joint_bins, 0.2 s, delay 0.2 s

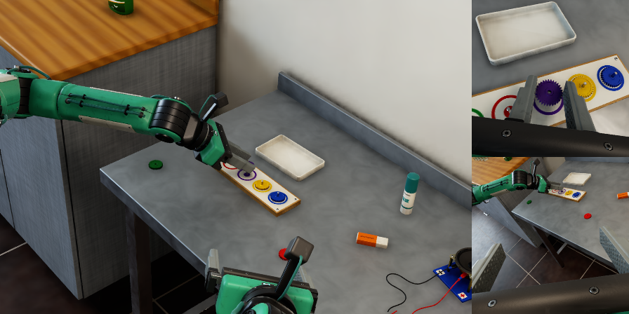R joints 57 21 -23 96 -77 89 -24, 590 -51 334, -12 92 -37, 98 5 -20, 110. L joints -17 60 12 118 27 -55 -135, 545 549 47, 75 23 -62, 30 -96 0, 31. Torso joints 579. Camera 598 -798 1093, -4 79 -61, 100 8 3

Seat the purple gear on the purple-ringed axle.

128 128 128 128 128 128 128 255 129 127 126 128 126 128 129 51 128
